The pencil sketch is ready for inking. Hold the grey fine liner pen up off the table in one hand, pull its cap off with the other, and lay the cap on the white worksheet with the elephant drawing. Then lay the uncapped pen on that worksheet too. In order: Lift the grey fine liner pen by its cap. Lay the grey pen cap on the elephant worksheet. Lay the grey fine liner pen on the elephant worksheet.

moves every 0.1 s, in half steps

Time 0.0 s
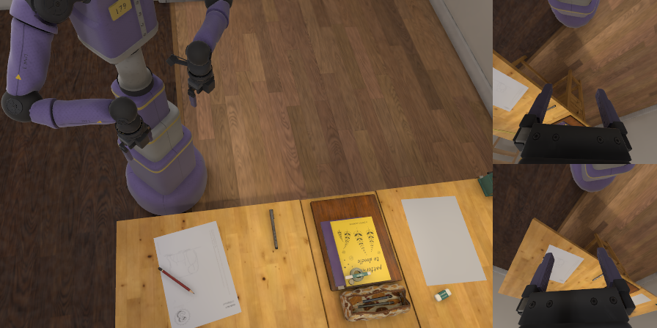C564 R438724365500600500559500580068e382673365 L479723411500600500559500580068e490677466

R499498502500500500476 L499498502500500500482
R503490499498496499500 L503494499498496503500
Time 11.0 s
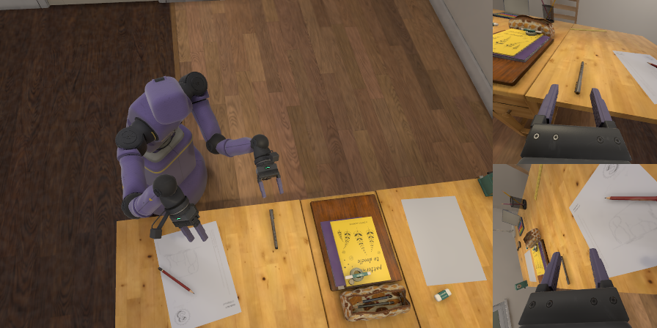C564 R482749306548564440425566511044e429765337 L540772350524518405403500475050e488799414

hold
hold
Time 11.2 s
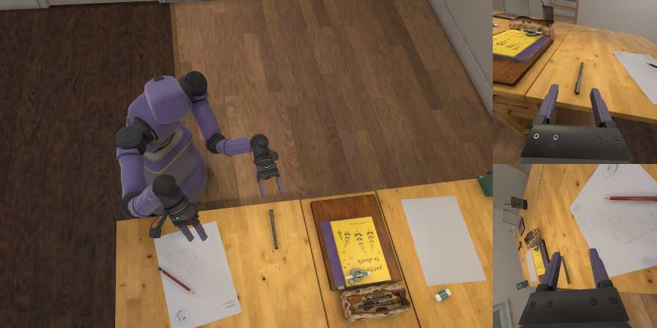C564 R481749306548564440425566511044e428765337 L540772350524518405403500475050e488799414

hold
L498506495506502501484e517496507
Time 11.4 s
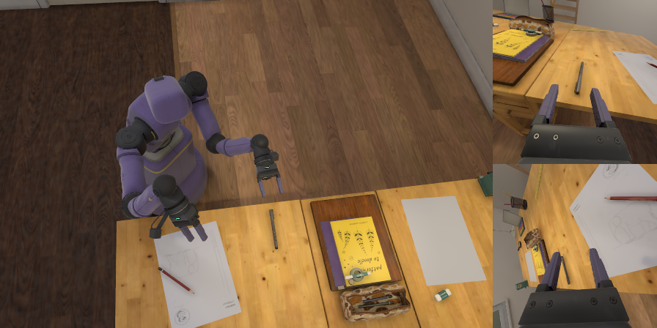C564 R482749306548564440425566511044e428765337 L540773350524519405403500475050e488799414

L498514487517506503500e533488512
L498524476534512505500e551466511
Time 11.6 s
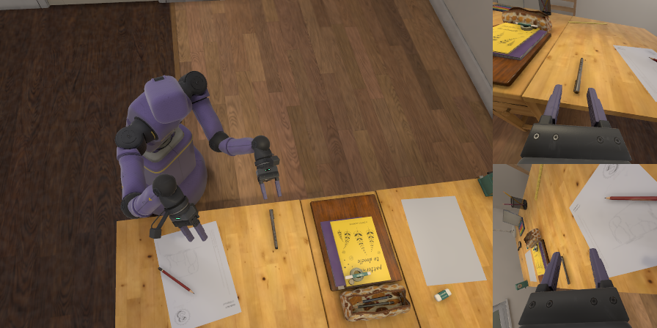C564 R482749306548564440425566511044e428765337 L539775347521527406402501479034e491798416

L495534468545516509500e554442503
R499498502 L497536469543514509500
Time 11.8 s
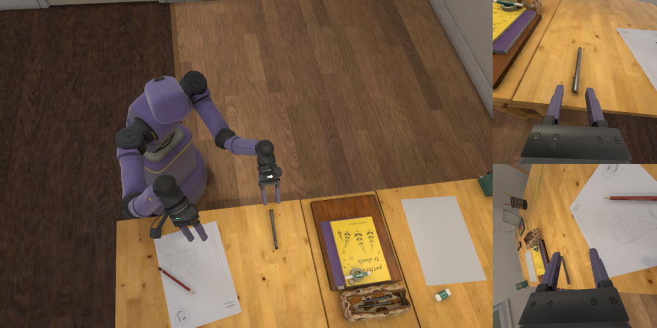C564 R482749306548564440425566511044e428765337 L539779343514544411401500484034e497792416

L498530471534512505500
L499522477519506504500
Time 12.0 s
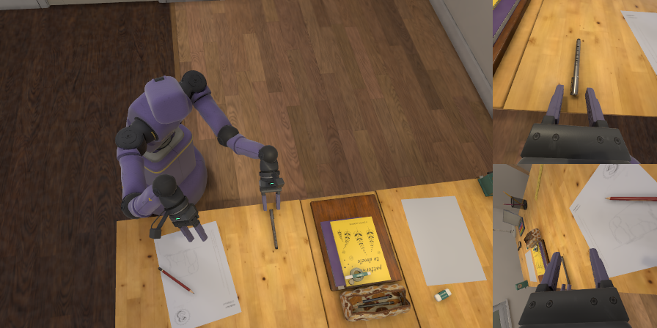C564 R482749306548564440425566511044e428765337 L540782340510554416401500488034e500785415

L499516481506502501500
L498510487
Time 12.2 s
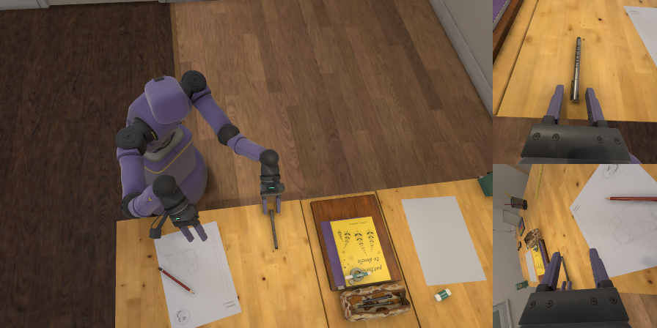C564 R482749306548564440425566511044e428765337 L540784337509555417401500489034e500782414

L497506494500500500466
hold
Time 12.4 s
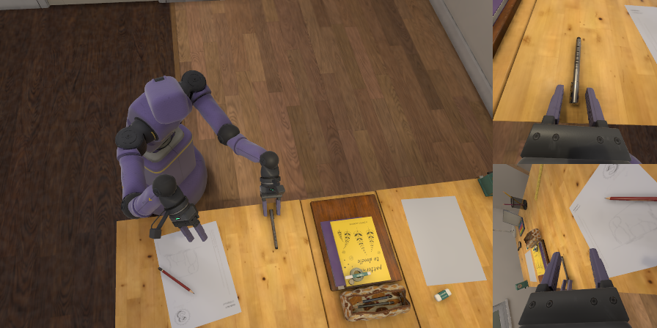C564 R482749306548564440425566511044e428765337 L540785336509555417401500489029e500781414

hold
hold
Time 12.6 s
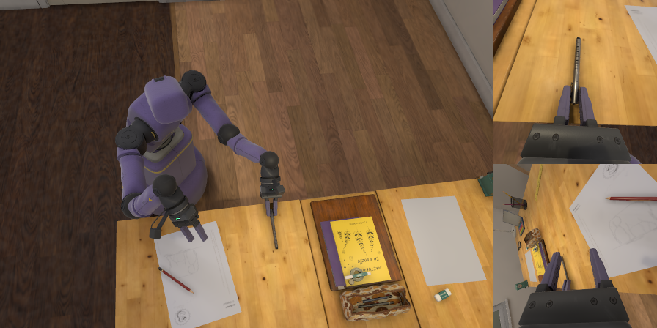C564 R482749306548564440425566511044e428765337 L540785336509555417401500489013e500781414

hold
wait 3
L498492503
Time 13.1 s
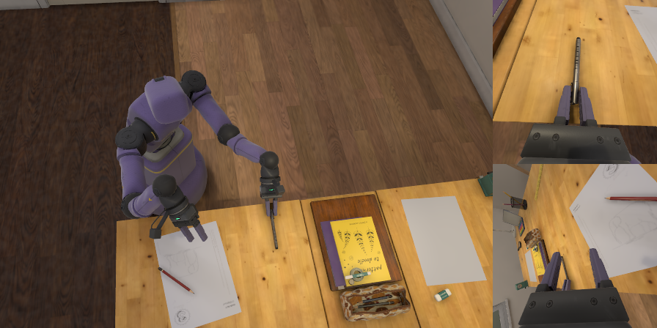C564 R482749306548564440425566511044e428765337 L540785336509555417401500489013e500781414

L497484505
L491472504499502497500
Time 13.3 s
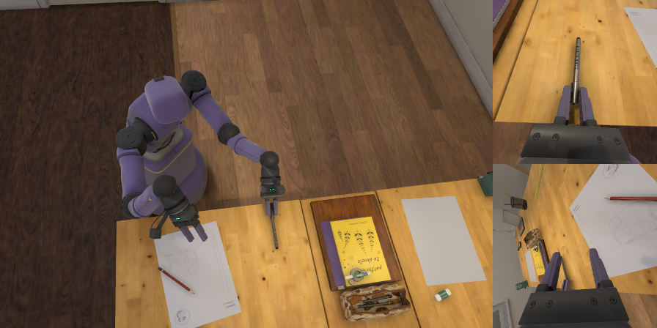C564 R482749306548564440425566511044e428765337 L540783336509555417401500489013e500780414

L482460499497504494500
L464458491493508489500
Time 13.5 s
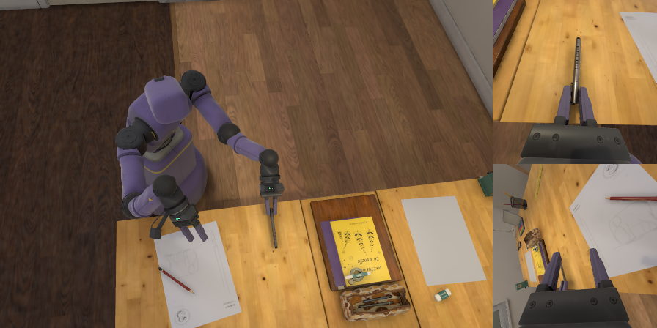C564 R482749306548564440425566511044e428765337 L539780336509555417401501490013e500778413

L446462486489512482500e490510494
L429464478488516477500e493520501
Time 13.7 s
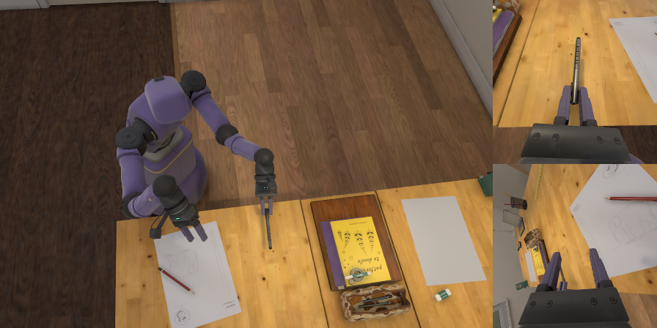C564 R482749306548564440425566511044e428765337 L535776334509552415400506493013e498779412

L418466474486520476500e495518502
L415470472485522473500e496514500
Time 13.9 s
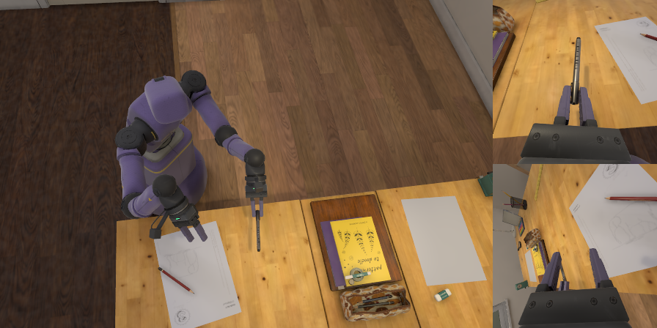C564 R482749306548564440425566511044e428765337 L527772331509547412401516498013e498782412

L415468475484522472500e494508499
L415468475485520473500e495500497
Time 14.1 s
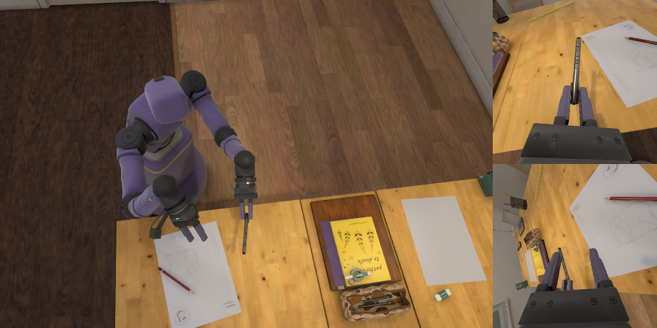C564 R482749306548564440425566511044e428765337 L515768327506540408404529506013e497783412

L416468473485520473500e496492495
L420470475484520475500e495488493
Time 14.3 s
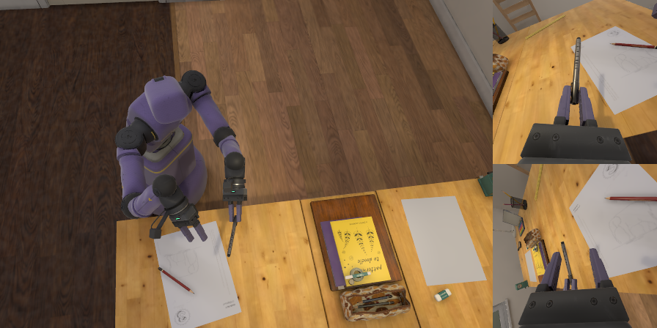C564 R482749306548564440425566511044e428765337 L506764324503534406408539511013e496783412

L427472479485518478500e488488489
L446480486491514483500e489488491
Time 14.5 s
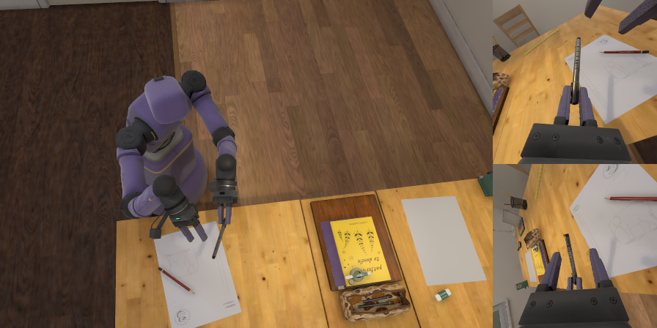C564 R482749306548564440425566511044e428765337 L498762321499529404413547515013e495782411

L465486492494510490500e494490494
L483492497496504495500e499492497
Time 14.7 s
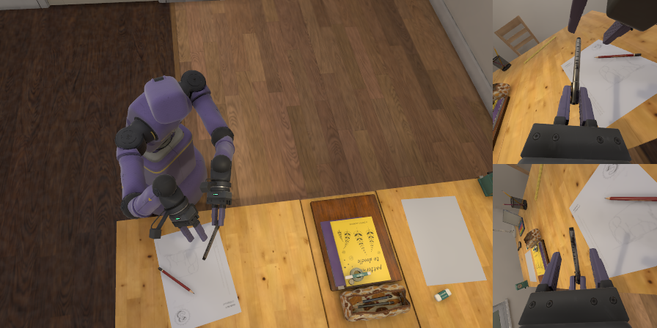C564 R482749306548564440425566511044e428765337 L494760319497527404416551517013e495780410

Le500498500
hold
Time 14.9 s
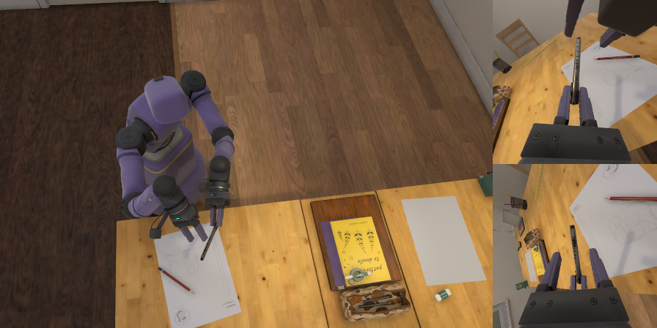C564 R482749306548564440425566511044e428765337 L493760319497527404416552517013e495780410

hold
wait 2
L499498506
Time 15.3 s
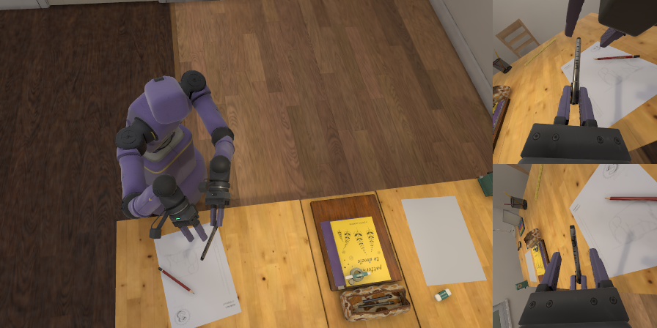C564 R482749306548564440425566511044e428765337 L493760319497526404416552517013e495780410

L498498508
hold
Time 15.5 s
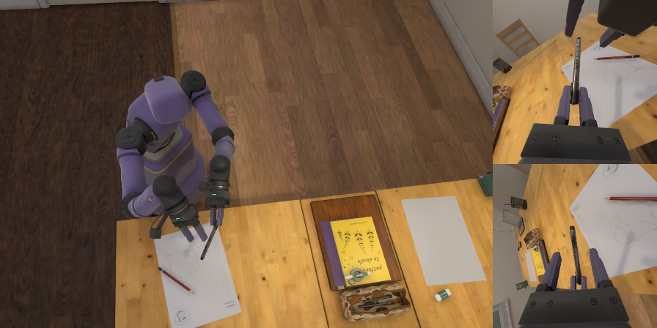C564 R482749306548564440425566511044e428765337 L493760319497526404416552517013e495781410

hold
R502502501500500500488
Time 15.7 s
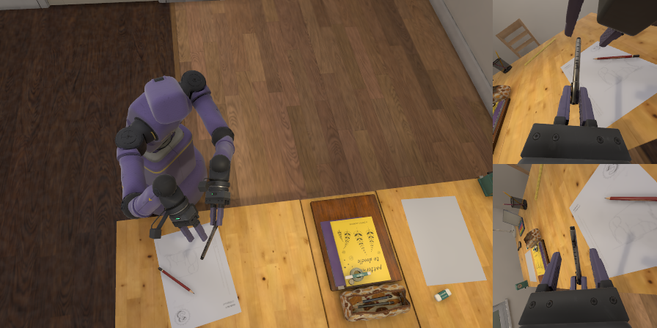C564 R482749306548564440425566511044e428765337 L493760319497527404416552517013e495781410

R505506496e498498499
R510512490499500502500e494498499
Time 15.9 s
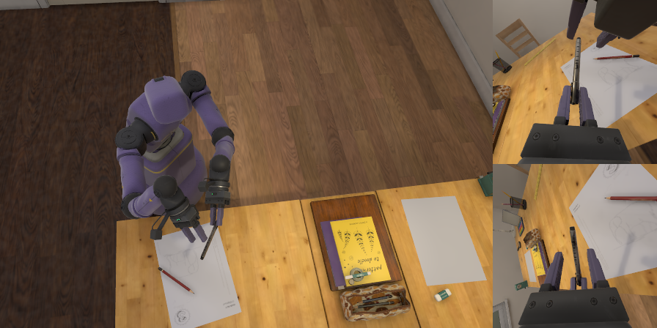C564 R482750305547564440425565511037e428765337 L493760319497527404416552517013e495781410

R513516485
R515518481
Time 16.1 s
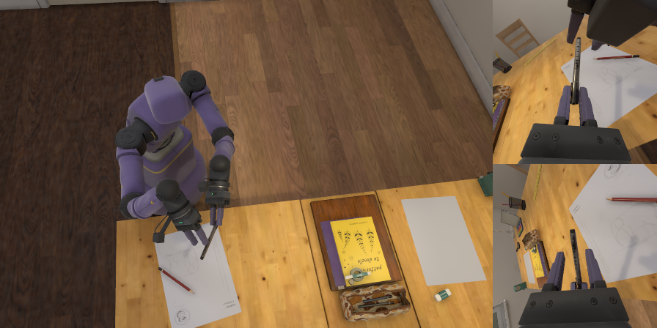C564 R484752303547564439425565511032e427765337 L493760319497526404416552517013e495781410

R515518481 L500498504
R512512486
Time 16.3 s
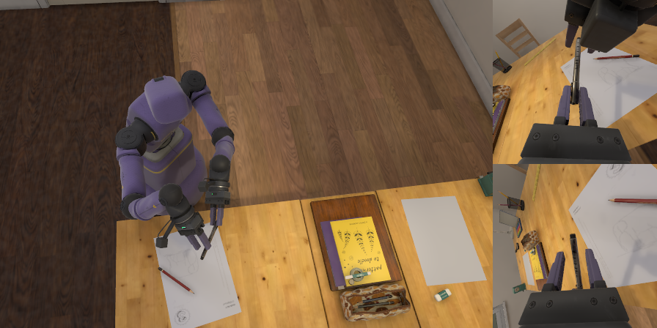C564 R486754300547564440425565511032e428766337 L493760319497527404416552517013e495781410

R506508494
R503504499
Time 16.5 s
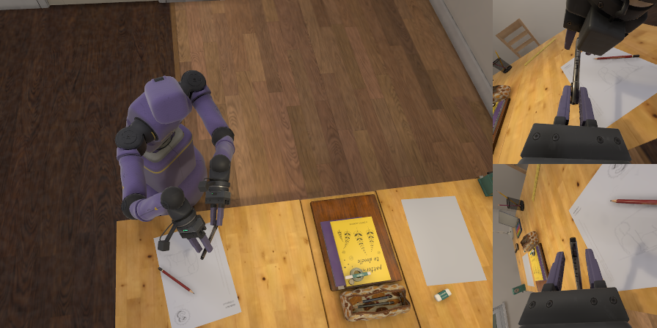C564 R487755299547564440425565511032e428767337 L493760320497527404416552517013e495781410

hold
hold
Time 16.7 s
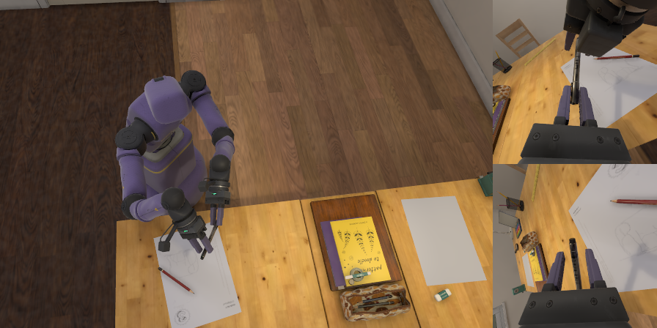C564 R487756299547564439425565511032e428767337 L493760320497527404416552517013e495781410

R498496503500500500468
hold
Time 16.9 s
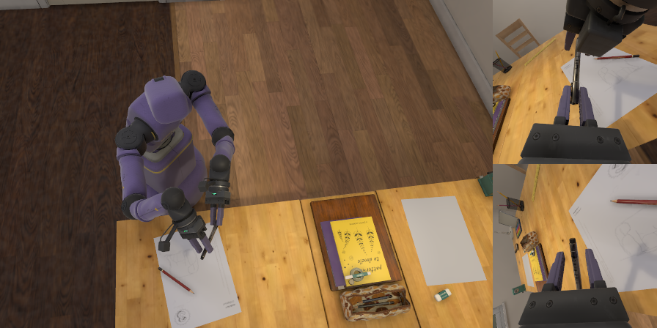C564 R487756299547564439425565511028e428767337 L493760320497527404416552517013e495781410

R500498504
hold
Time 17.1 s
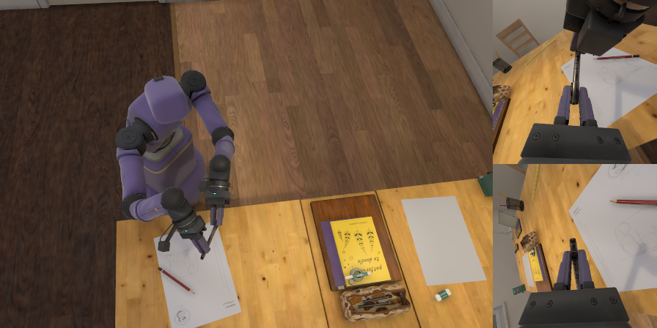C564 R487755299547564439425565511010e428767337 L493760320497527404416552517013e495781410

hold
hold
L499498506
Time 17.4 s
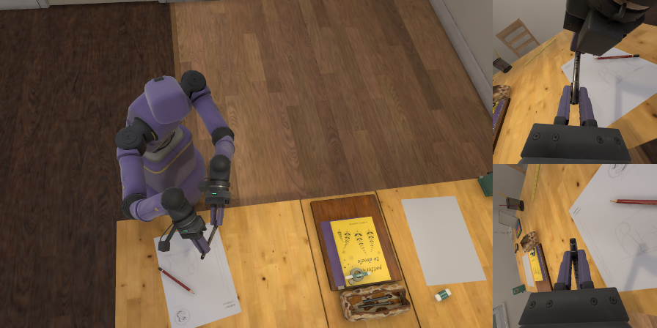C564 R487756299547564440425565511010e428767337 L493760320497527404416552517013e495781410

L500500512
L505502524
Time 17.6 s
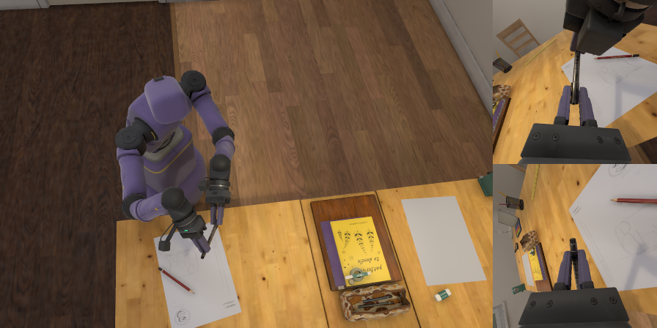C564 R487756299547564440425565510010e428767337 L494760321497526404416552517013e495781411

L510506535
L511508541
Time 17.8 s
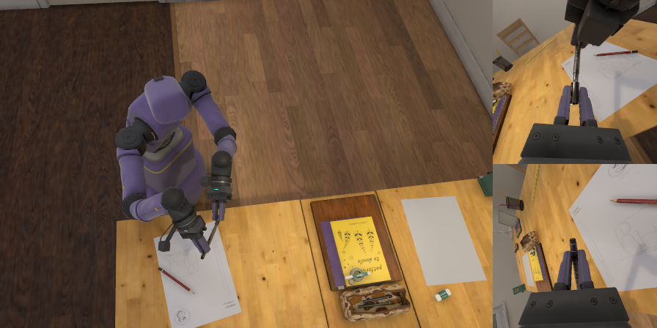C564 R487756299547564440425565511010e428767337 L495761325497526404416552517013e497784413

L514510545
L512508536
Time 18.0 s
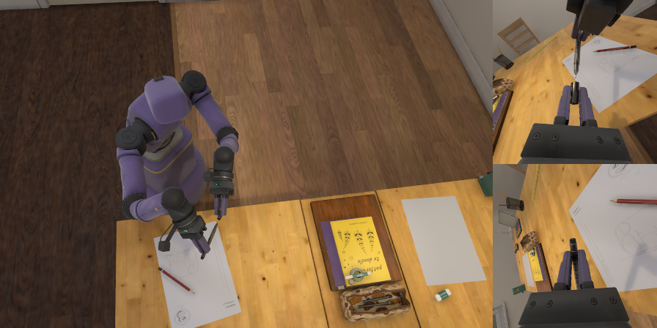C564 R487756299547564440425565511010e428767337 L497762329497526404416552517013e499787415

L507504525
L502500513
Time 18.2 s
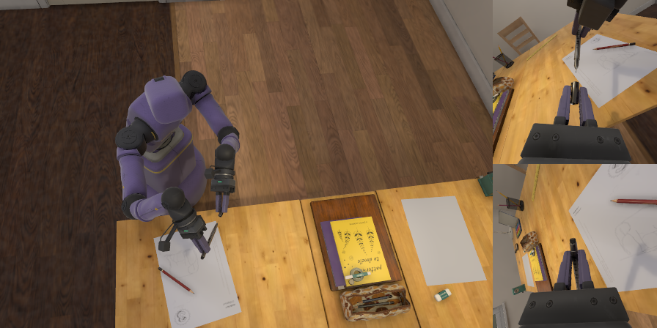C564 R487756299547564440425565511010e428767337 L497762331497526404416552517013e500789417

L502500505
hold
hold
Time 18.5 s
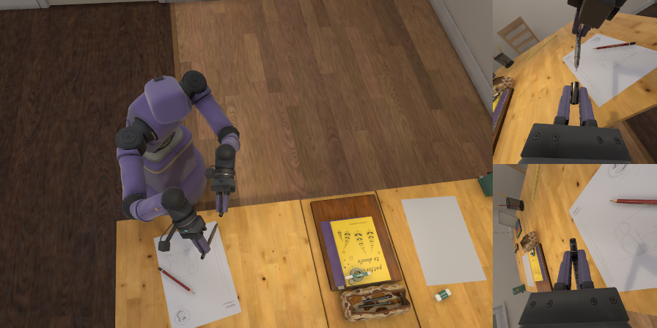C564 R487756299547564440425565511010e428767337 L497763331497527404416552517013e500789417

R495504502501494507500
R489514499503486515500 L498498503
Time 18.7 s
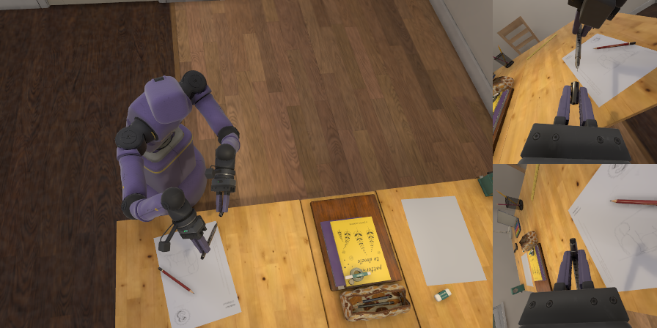C564 R486756299547566441423563509010e428766337 L497763331497527404416552517013e500789417

R483528493506474526500 L496502500503500502500
R475538491507464536500 L489510491508502509500
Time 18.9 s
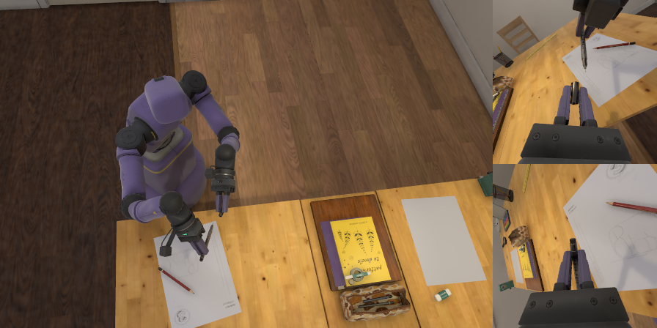C564 R485759298545571446417555503010e427766337 L497763331497528404416551517013e500789417

R472542489508460543500 L479524477519502522500
R470544488508458546500 L468538463529502535500
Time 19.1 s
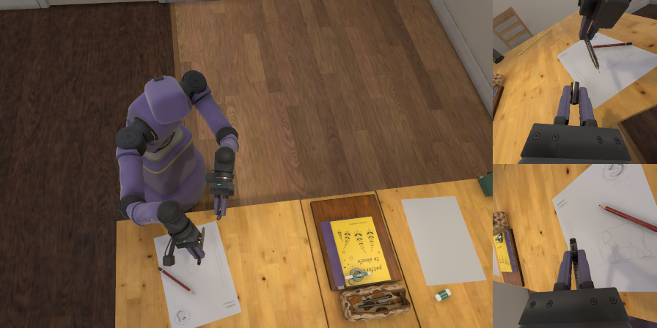C564 R482764296541580455409541491010e427765337 L495766328493534406412543521013e498787414

R469546489510456547500 L460546457535502540500
R469544489509456544500 L456550457535502543500e469442466
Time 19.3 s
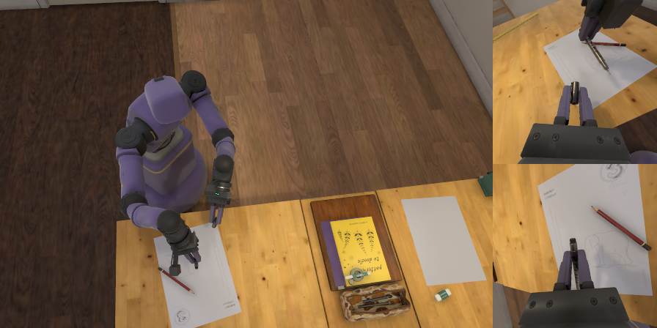C564 R479770294532588465406525477010e428763337 L491771323487544411407526527013e494783410

R469538489509460542500 L460548466532504537500e476438477
R473534491506464538500 L472542480524502527500e484444484
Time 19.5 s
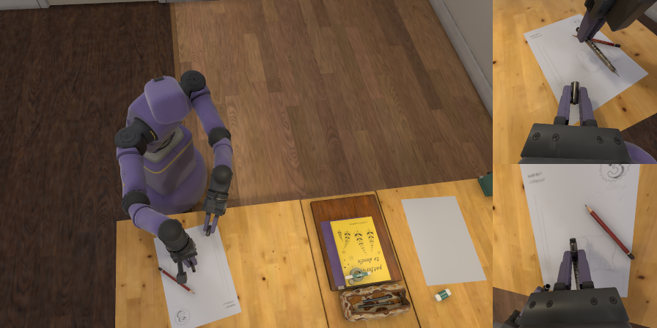C564 R475774293523594473408512463010e430761338 L486777318478552418405508530013e491776408

R480522495503476527500 L488534493512500516500e492472493
R487512502503488515500 L499526502
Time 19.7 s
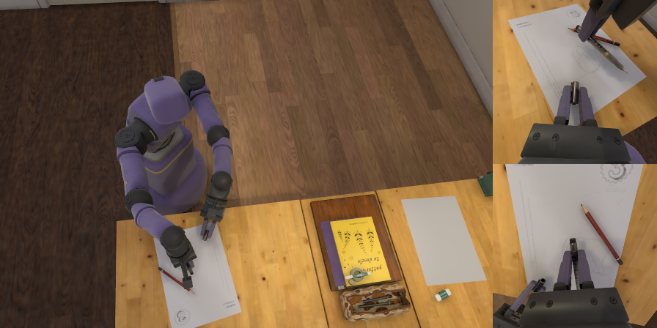C564 R473777291515596477411503454010e433759339 L485781316475555420405501531013e491773407

R494504506502494505500 L499520506
R497500505499498502500 L498514508500500500513
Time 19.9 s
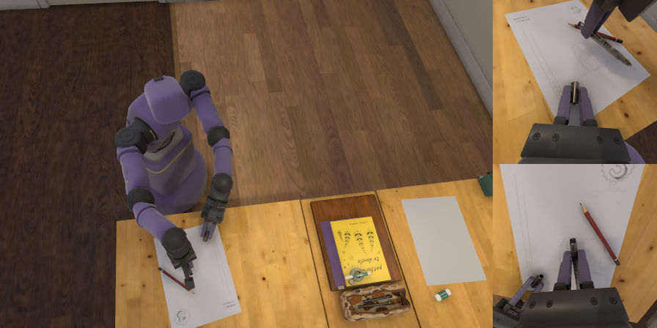C564 R473778291513597478412501452010e433758339 L485783316475555420405500531013e491775407

hold
hold
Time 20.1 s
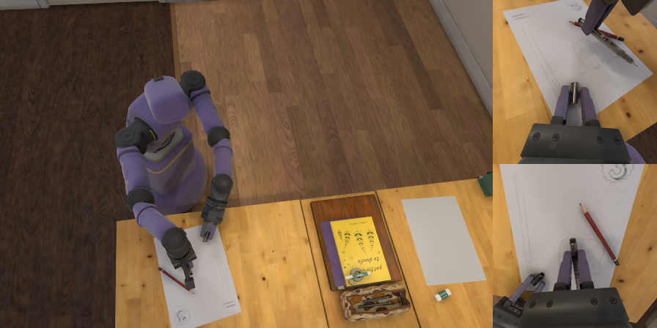C564 R473778291513597477412500452010e433758339 L485784316475555420405500531025e491775408

hold
hold
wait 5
